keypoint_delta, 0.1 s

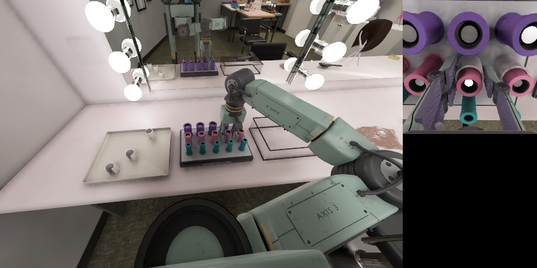R 117 451 391, 0 100 0, 99 0 11, 36. Base. Head -6 49. Camera 533, 0 75 66, 100 0 0

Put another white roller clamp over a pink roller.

R499500500486501499516500502 B500500500
